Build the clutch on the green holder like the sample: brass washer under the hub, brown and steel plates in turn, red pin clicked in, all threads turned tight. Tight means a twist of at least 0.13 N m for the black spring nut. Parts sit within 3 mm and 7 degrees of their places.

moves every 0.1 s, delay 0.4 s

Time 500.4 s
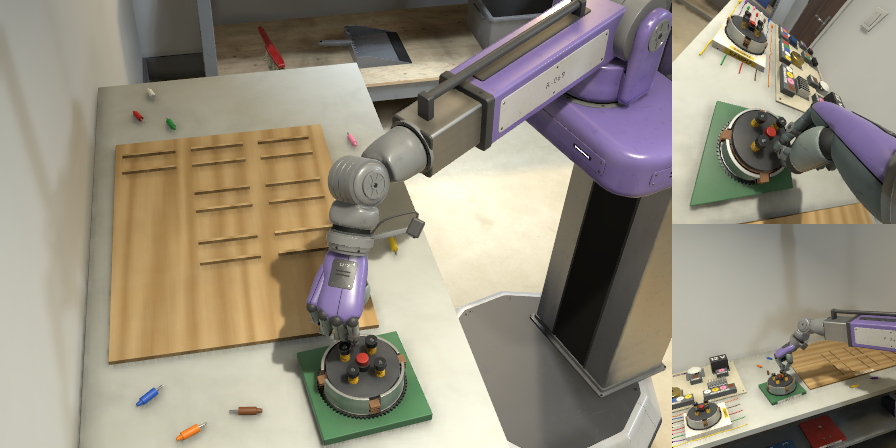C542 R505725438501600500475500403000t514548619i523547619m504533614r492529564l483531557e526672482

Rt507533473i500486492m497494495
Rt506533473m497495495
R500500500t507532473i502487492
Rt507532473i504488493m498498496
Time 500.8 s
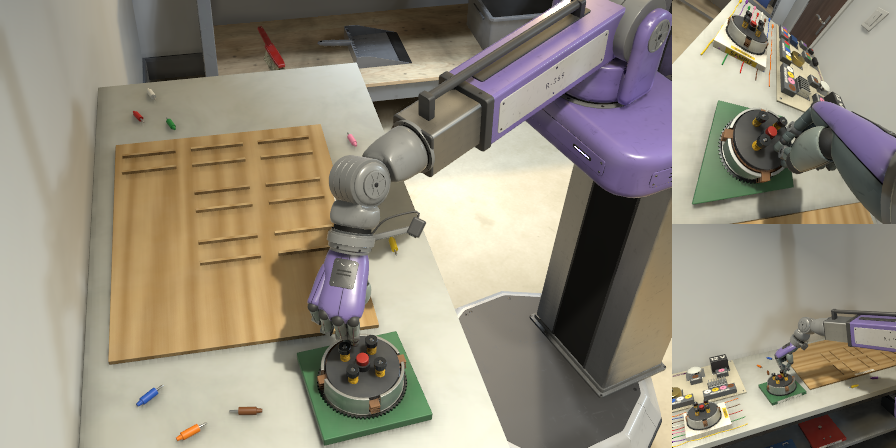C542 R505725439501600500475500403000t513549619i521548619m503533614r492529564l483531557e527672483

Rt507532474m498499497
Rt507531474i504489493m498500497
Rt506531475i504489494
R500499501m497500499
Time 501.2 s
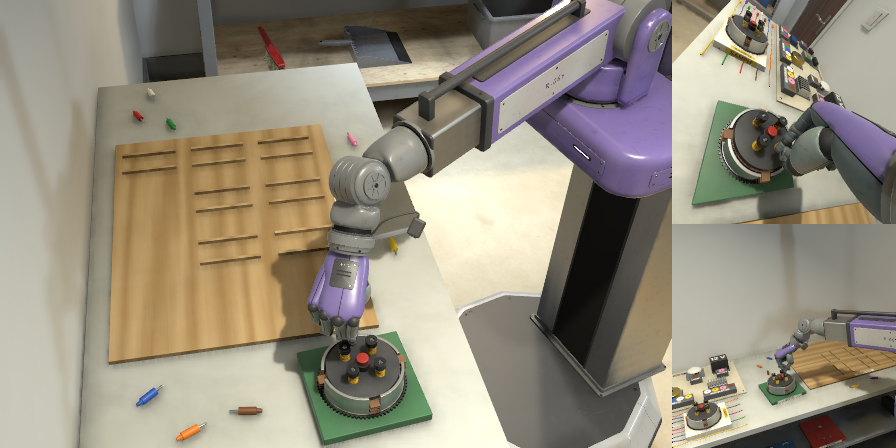C542 R505725439501600500475500403000t510548618i518547618m502530611r492529564l483531557e527672483

Rt506530476
Ri504489494m496499499
hold
R499499499t506528478i504490495m495499499
R497498497t503514490i507499500m499507504r499500503l500500502
R495498495t500488501i509515506m499526509r499501506l500500508
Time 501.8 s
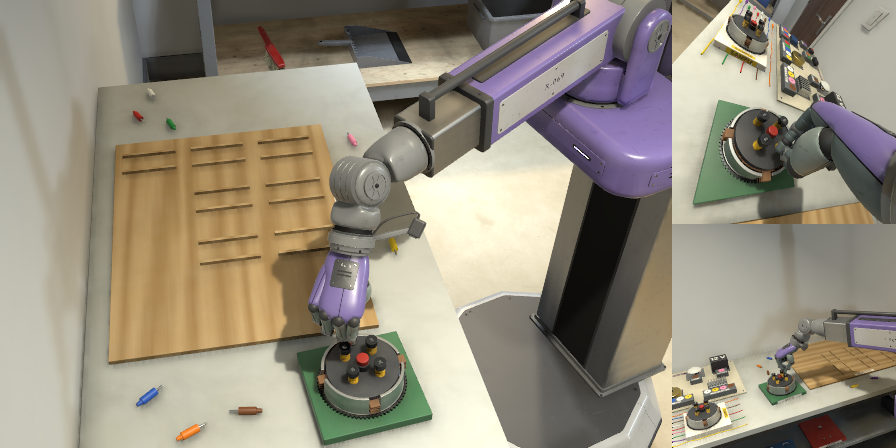C542 R505725439501600500475500403000t510549616i518547617m502531608r492529564l483531557e527672483

R495498496t499474504i509527507m498536510r499502512l499501512
Rt496473505i507528506m497533510
R498499498i502522502m493524507r500502506
Rt499493501i499511500m497522508l500501503
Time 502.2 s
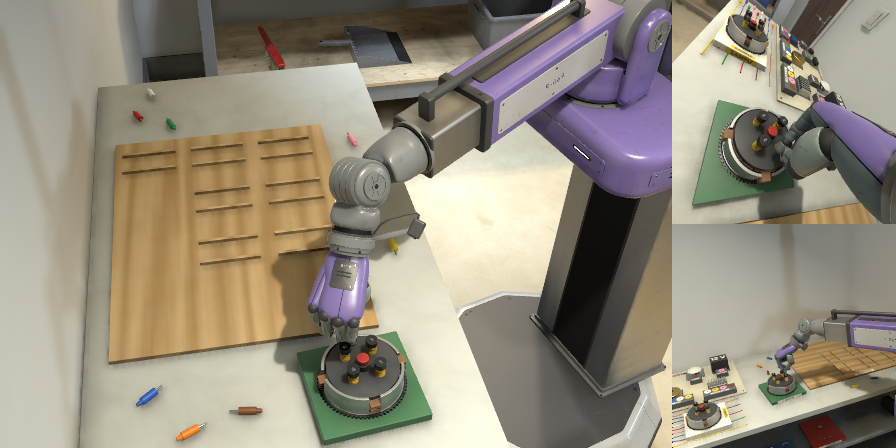C542 R505725438501600500475500403000t511547616i519546617m502530608r492529565l483531557e527672483

Rt502500500i498500500m501514505
Rt502502500i498499499m503503502l500501502
Rt502502501i498498499m502498501
Rt502502501i497498499m501496501
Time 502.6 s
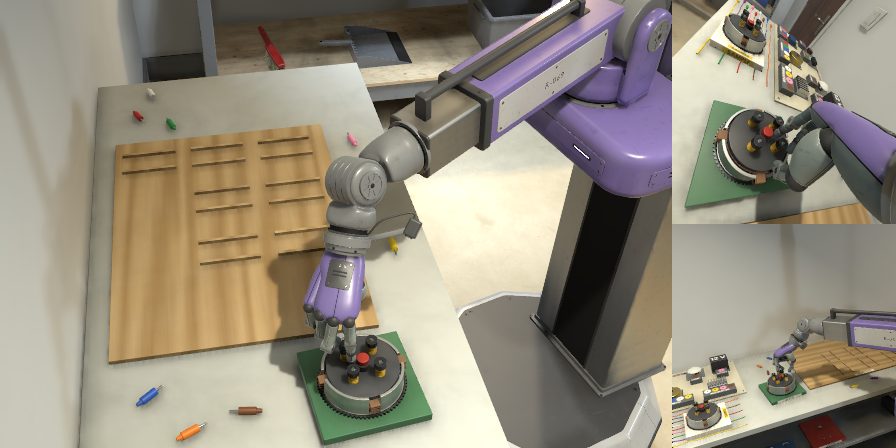C542 R504725438501600500475500403029t510523620i529573624m501560617r491531577l482532568e526672482

Ri499499500m502498501
Ri500499500
Rt501501500m502500500
R500498502m502500500
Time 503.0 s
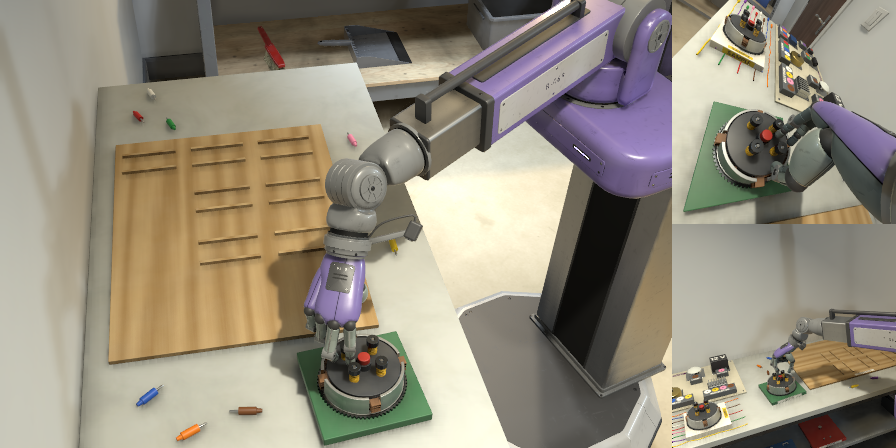C542 R504725437501600500475500403034t512523621i525571623m502571621r492532578l481532570e526672481

R500494501499498500500
R500492501499493500500
R500493501500485500500t501501501i499499500m501500501
R500496502500479500500
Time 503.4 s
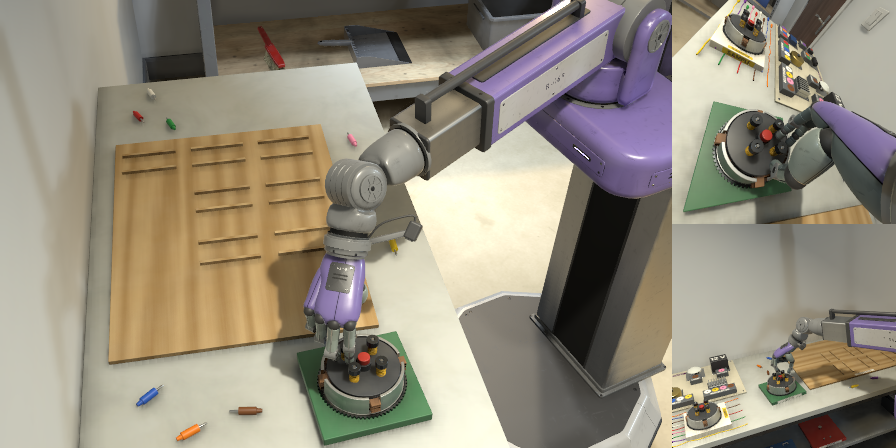C542 R504725437501600500475500403030t513524621i525570623m504569622r492532578l481533570e526672481

R499496501500479500500
R499496501500483500500
hold
R499498501500496499500
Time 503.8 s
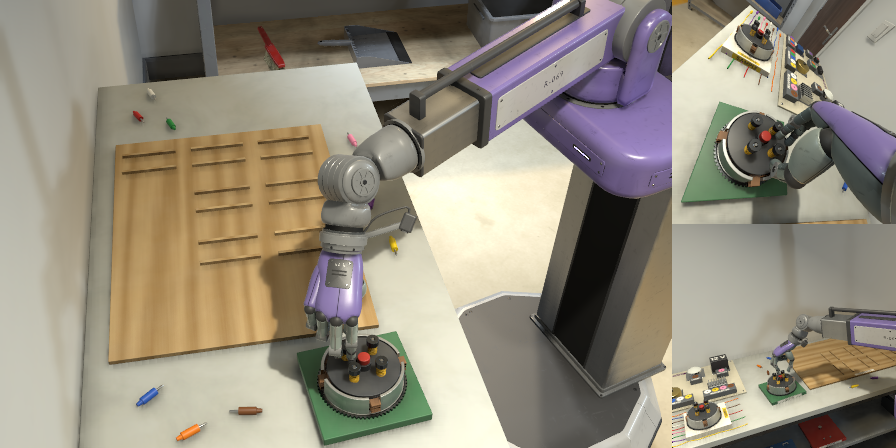C542 R504723437500600500488500401029t514525622i524569623m506569623r492532578l481533570e523671482

R500499501
hold
hold
hold
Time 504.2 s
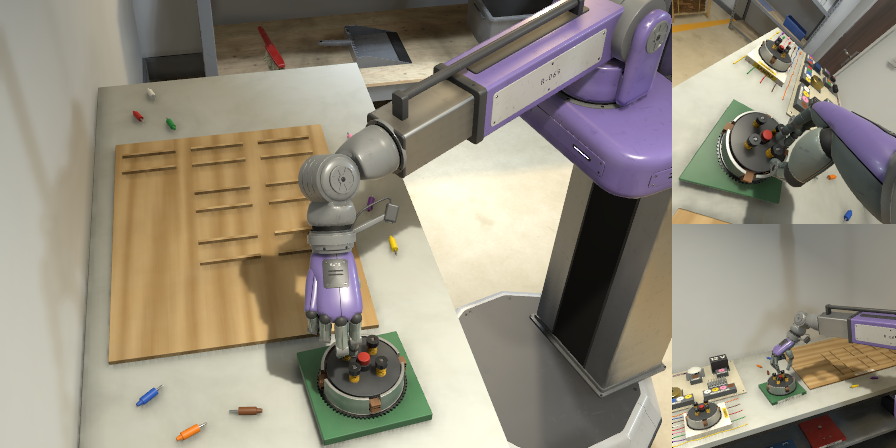C542 R504722437500600500507500400028t515526622i524569623m506569623r492532578l481533570e517670480

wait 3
R500499502
R499499502
hold
R500499501
hold
hold
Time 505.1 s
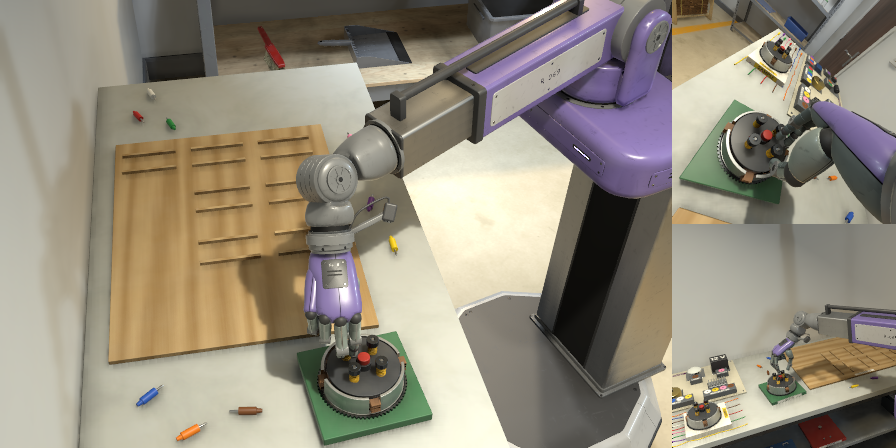C542 R504722437501600500508500400028t515526622i524569623m506569623r492532578l481533570e517670480

R500502501500505501500
R499504500500510501500
R500506500500513501500
R500506500499512501500
R500504501499508501500
hold
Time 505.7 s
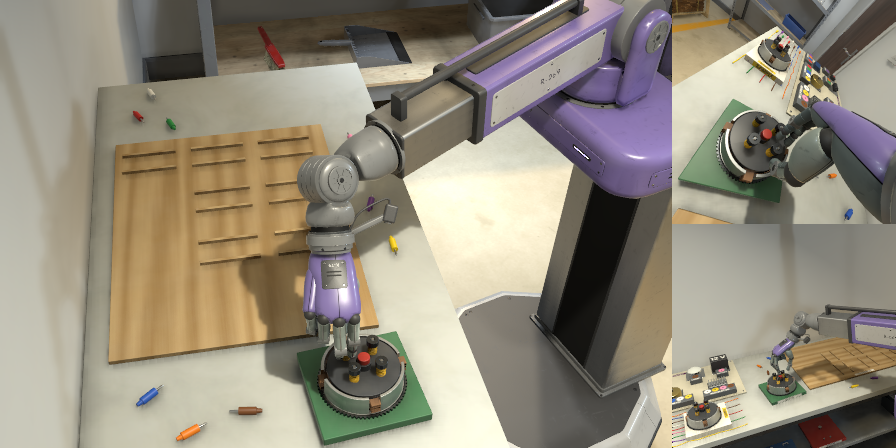C542 R503723437500600500504500400028t515526622i524569623m506569623r492532578l481533570e517670480

hold
hold
Rt500504500i500497500m500496500
Rt500506500i500495500m500495500
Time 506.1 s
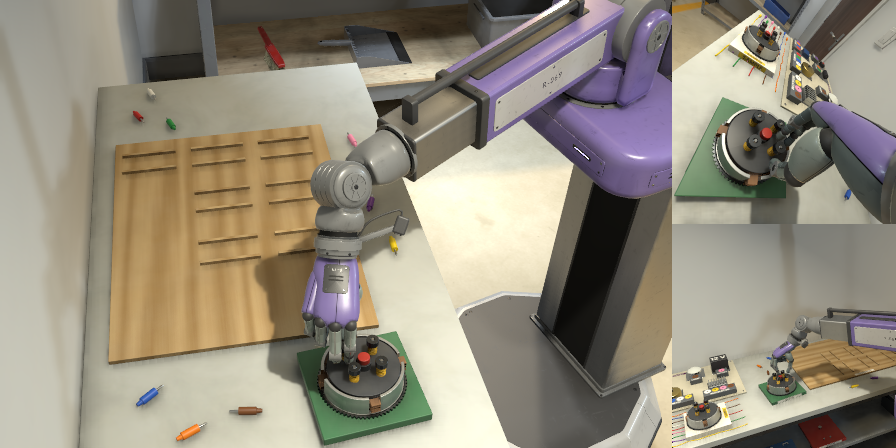C542 R503725437500600500491500400028t515526622i524569623m506569623r492532578l481533570e521672481

Ri500495500m500495500
Rt500505500i500495500m500495500
Rt500505500i500495499m500495500
Rt500505500i500495499m500495500
Rt500505500i500501500m500494500
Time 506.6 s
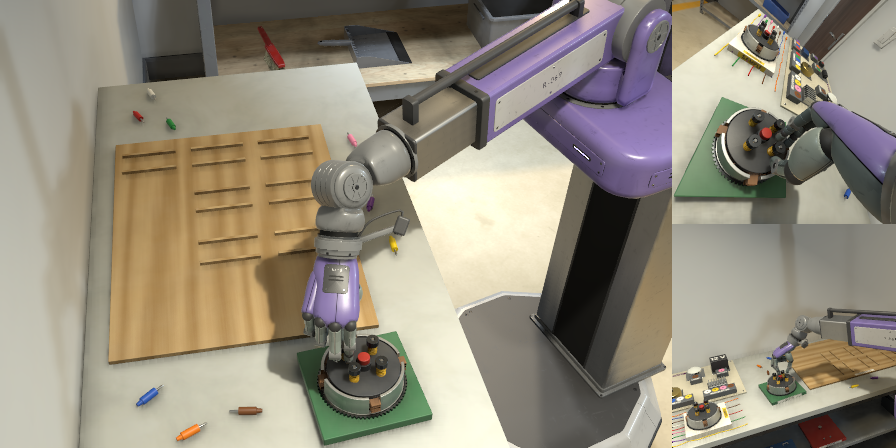C542 R503725437499600500491500400021t515530622i524565623m506565623r492532578l481533570e521672481

Rt500500499m500494499
Rm500494500
Rt501503499m500498500
Rt503520493i499491498m499492496r500499498l501499499
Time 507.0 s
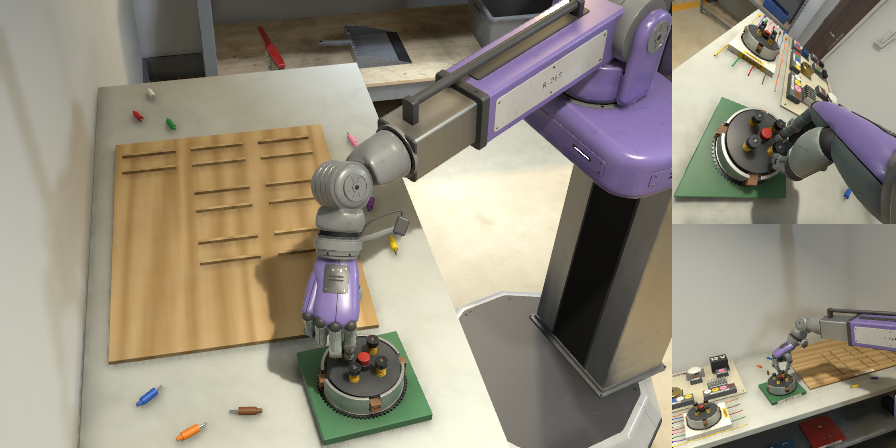C542 R503725436499600500491500400012t514534623i524562623m506559623r492532578l481533570e521672481

Rt505532485i498484496m499486491r500499496l502499496
Rt504529486i498486496m499487492
Rt506529484i496482494r500499496l502499496
R502499500500501500500t508531481i495479492m498491494r500499496l502499496
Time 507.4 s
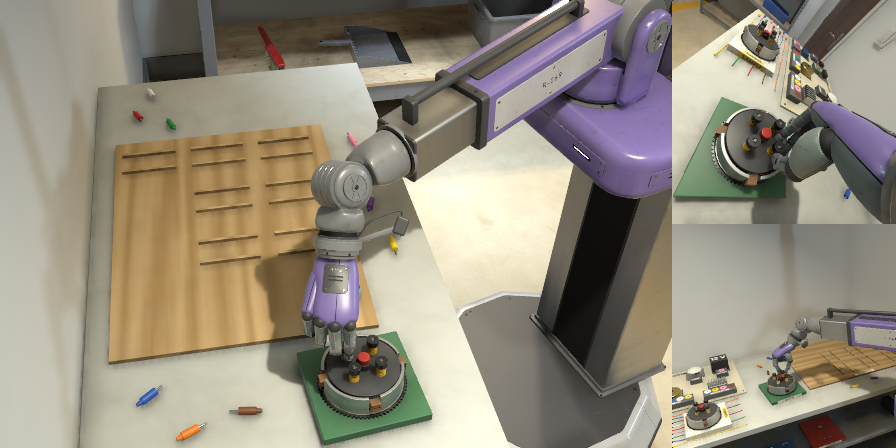C542 R503725436499600500491500400010t514535622i524563623m506555624r492532578l481533570e521672481

Rt509534478i495477491m498490493r500499496l501499496
R501499500500503500500t511537474i496474490m499488492r500499496l501499496
R501499500500504500500r500499496l501500496
R501499500500505500500t510539474i499472490m499488493r500499496
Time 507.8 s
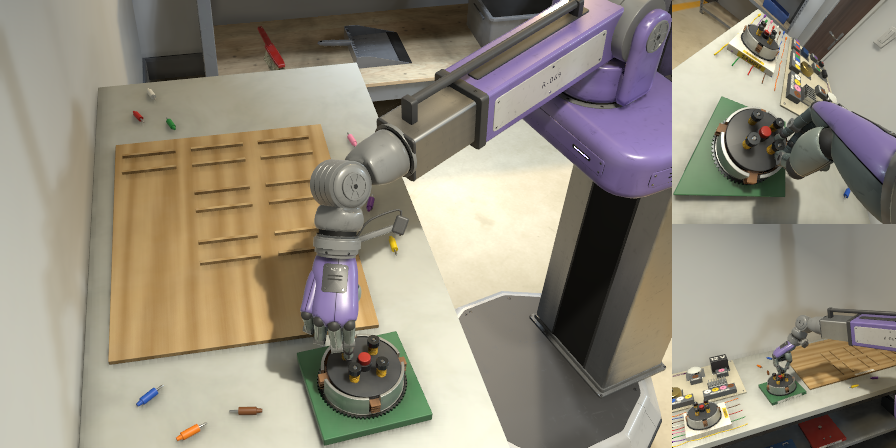C542 R503725437500600500491500400000t512540621i524563623m506547618r492530574l483531565e521672481

R502499500500506500500r500499496l500500498
R502499500500508500500i493473490m499487492r500499496l500500498
R502499500500509500500
R501499500500510500500t510540473i495471489m499487492r500500497l500501499
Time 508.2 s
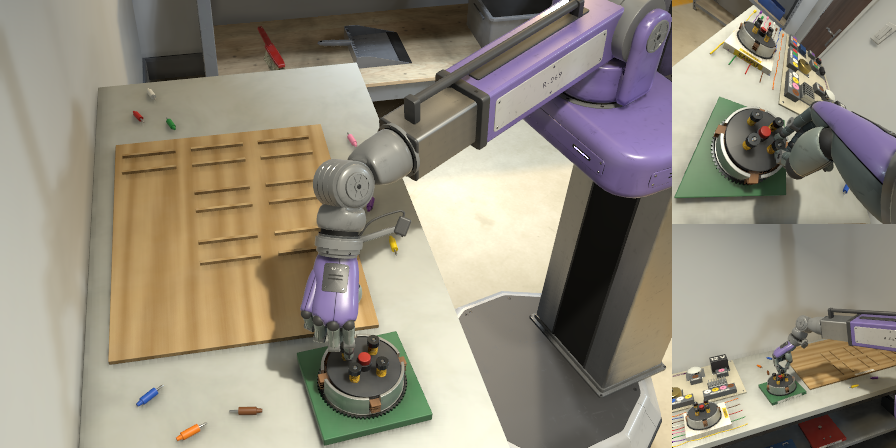C542 R503725437500600500486500401000t513541620i526562623m505546618r492529569l484530560e522672481

R502499500500510500500t510541473m499486492
R502499500500511500500
R502499500500512500500t511542472m499486491r499501498
R501499500500514500500
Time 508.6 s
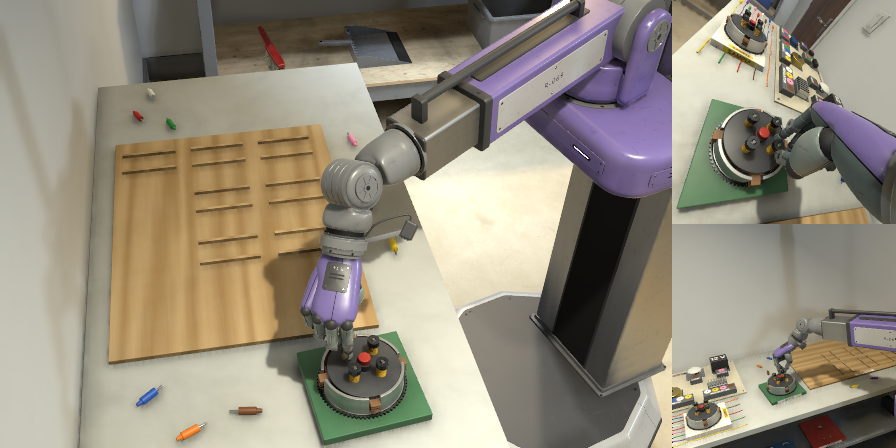C542 R503725437500600500476500403000t513540621i526562623m505545618r492528566l483530557e525672481

R501499501499515500500
R502499501499516500500
R502499500500517500500
R502499500500517500500
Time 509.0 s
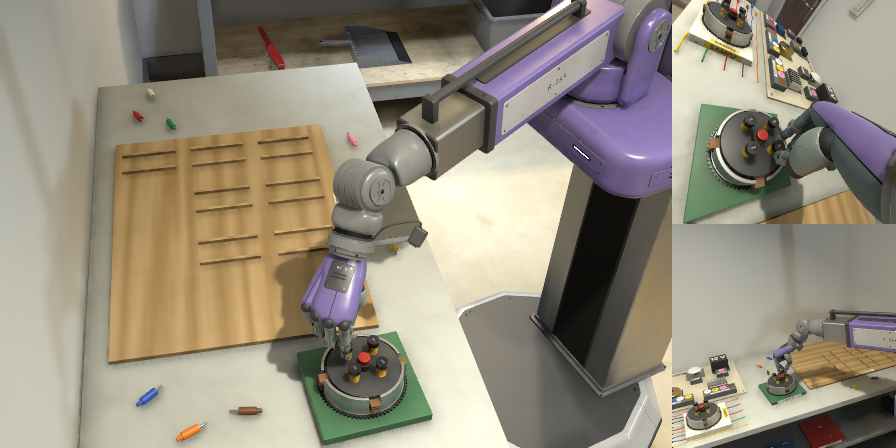C542 R503725437500600500464500407000t513539622i523562623m505544619r492529565l483531557e528672481

R501499500500517501500
R501499500500517501500
R501499500500517500500
R501499500500517500500
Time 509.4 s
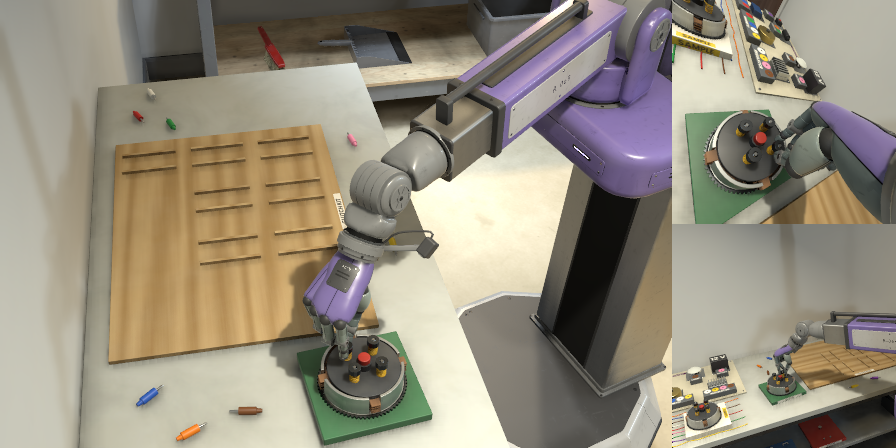C542 R503725437500600500443500418000t513539622i523562623m505543619r492529564l483531556e533672480

R501499500500517500500
R502499500500517501500
R501499500500517500500
R501499499500517500500
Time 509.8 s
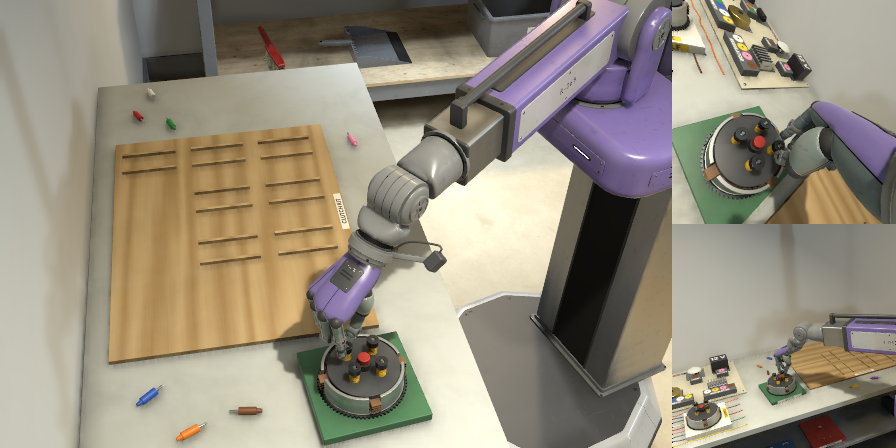C542 R503725437500600500426500433000t514539622i523562623m505543619r492529564l483531556e538672477

R501499499499517500500
R501498499499517501500
R501499500500517500500
R501499500500517500500
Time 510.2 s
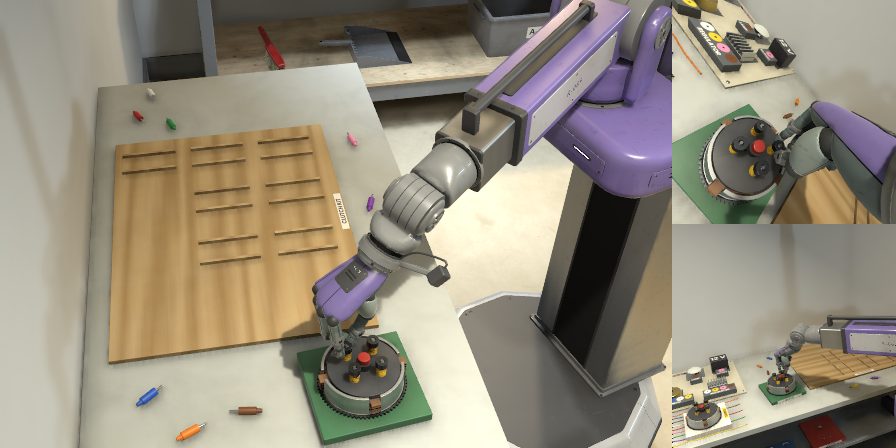C542 R504725437500600501413500451000t513539622i523562623m505543619r492529564l483531556e542672474

R501499499500517500500
R501499499500517500500
R500499499500517500500
R500499499500517500500
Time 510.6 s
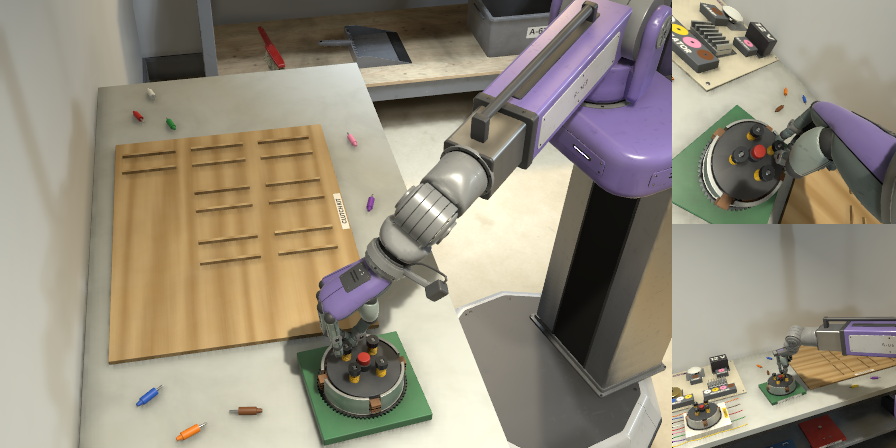C542 R504725437500600500404500472000t513540622i523562623m505543619r492529564l483531556e545672469

R501499499500517500500
R501499500500517500500
R500499500500517500500
R500499500500514500500
